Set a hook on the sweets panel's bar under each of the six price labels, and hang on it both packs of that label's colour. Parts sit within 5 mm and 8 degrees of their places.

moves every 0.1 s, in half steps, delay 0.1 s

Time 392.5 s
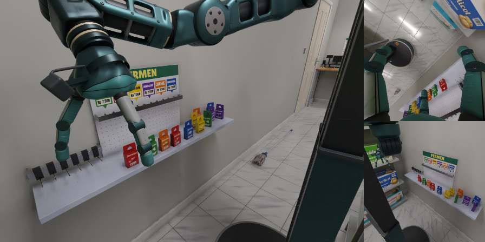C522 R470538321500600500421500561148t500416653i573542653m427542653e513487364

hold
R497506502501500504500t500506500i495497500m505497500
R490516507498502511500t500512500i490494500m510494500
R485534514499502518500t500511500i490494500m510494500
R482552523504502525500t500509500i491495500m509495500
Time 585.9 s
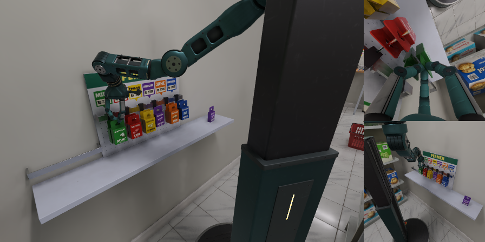C522 R428569432492599490475488404001t500493653i510506653m493504653e493509415

hold
hold
hold
hold
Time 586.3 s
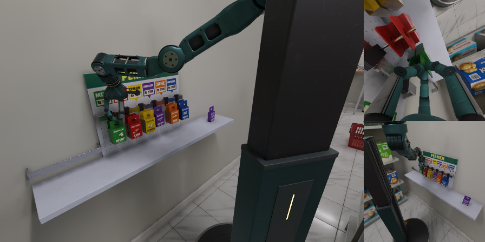C522 R426570433491599490475488404001t500493653i510506653m493504653e493507416

R500500500
Rt500502499i496498498m503498498
Rt500501500i499500500m501500500
R500500500t500499500i501500500m499501500
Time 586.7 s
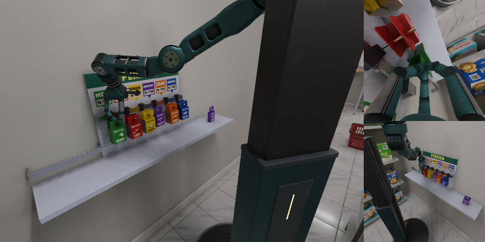C522 R426570433491599490475488404002t500492653i510506653m493504653e493507416

Rt500498500i501501500m498501500
Rt500497499i502501499
Rt500497500i502501500m497502500
Rt500491500i507504499m493504500
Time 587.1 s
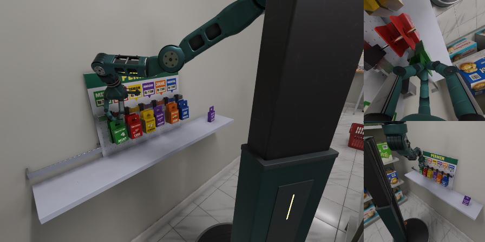C522 R426570433491599490475488404006t500490652i512507653m491505653e493507416

Rt500489500i508504499m491505500
Ri506503500
Ri503502500
hold
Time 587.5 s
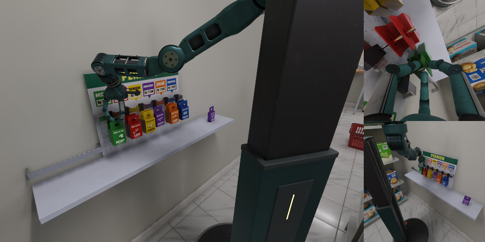C522 R426570433491599490475488404025t500479652i518510652m482510653e493507416

hold
R501492498i501501500
R502476497
R511468496
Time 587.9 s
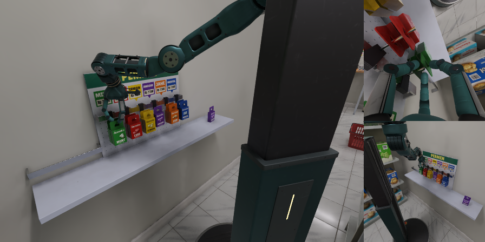C522 R426569433491599490475488404026t500478652i519511652m482511653e493508416

R525470496502498501500
R550478507500494503500i499500500
R577486521499492504500
R598494539499490504500
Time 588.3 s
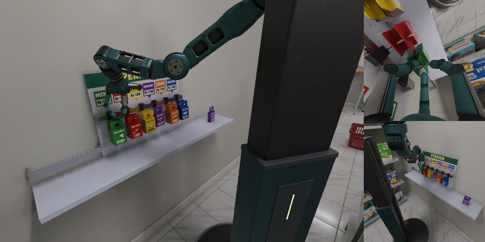C522 R434563434490599490478488403026t500478652i519511652m482511653e502520416

R610500553499490504500
R615502564498490503500
R614504568499490502500
R610506573498492499500
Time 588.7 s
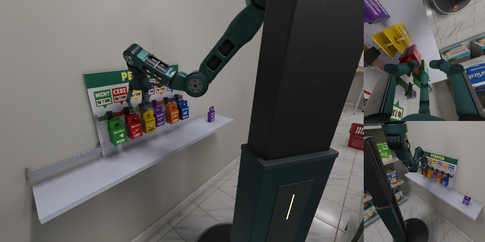C522 R457563445487598489485487402026t500478652i518511652m482511653e521534421

R606506575498494496500
R604504578498498493500
R601504582499500492500
R599506585499500492500
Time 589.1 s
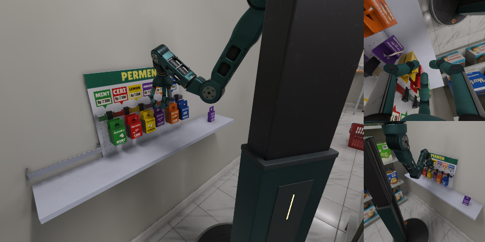C522 R479564461489599487488485402026t500478652i518511652m482511653e534540426

R596508588502500491500
R592512590503500492500
R588514592505500494500
R587516594506500492500
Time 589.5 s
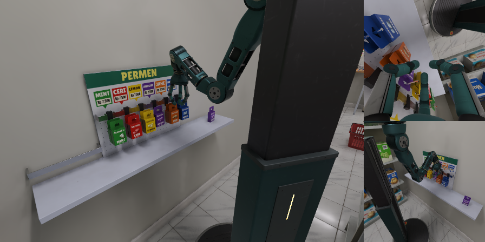C522 R500566480494599487488487402026t500478652i518511652m482511653e542541432

R583518595507498490500
R581520599509498492500
R578522602509500494500
R574524604511500496500
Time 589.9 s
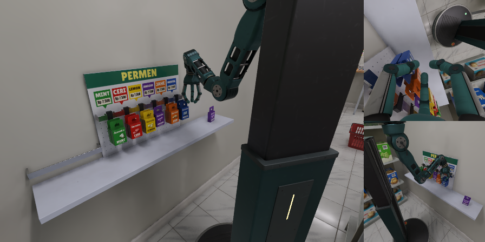C522 R520570504500600492488492401026t500478652i518511652m482511653e547540439

R570526603512500494500
R566530605512500494500
R563534605514500495500
R562536607514500495500
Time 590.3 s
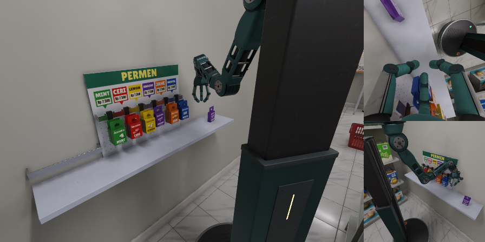C522 R535577526504600499488500401026t500478652i518511652m482511653e551536449

R559540607515500494500
R551544599514500495500
R543548585512500497500
R533544565510500497500
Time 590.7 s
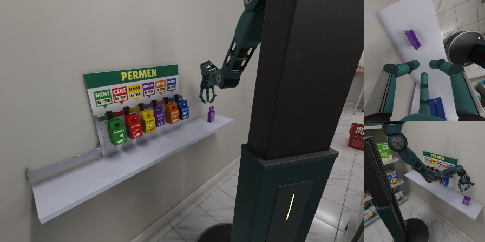C522 R546585545507600506488507401026t500478652i518511652m482511653e554529461

R523536542508500499500
R512522524
R501510508
R497502500503500500500
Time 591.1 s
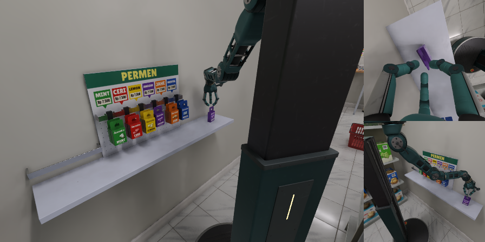C522 R551592553508599510488511401026t500478652i518511652m482511653e555525466

hold
hold
R496516499500502500500t500505500i496498500m505497500
R494530498503502500500
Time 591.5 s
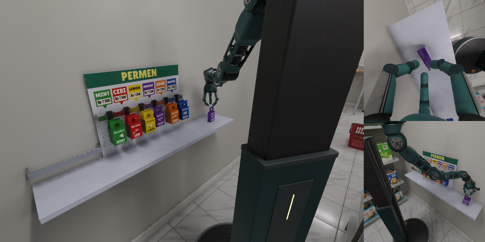C522 R550592553508599511488512401026t500479652i518511652m482511653e555525466

R496526499t500505500i496498500m505497500
R498516499t500505500i496498500m505497500
R500506500t500505500i496498500m505497500
Rt500505500i496498500m505497500
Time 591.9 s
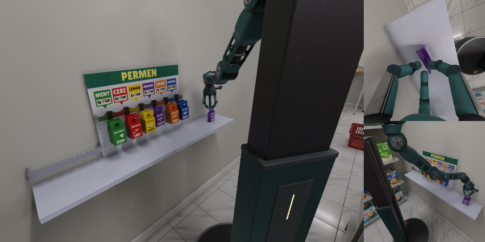C522 R550597553509599512487513402013t500485652i514508652m488507653e554525466

Rt500505500i496497500m505497499
Rt500505500i496497500m505497499
Rt500505500i495497500m505497500
Rt500505500i500500499m501500500
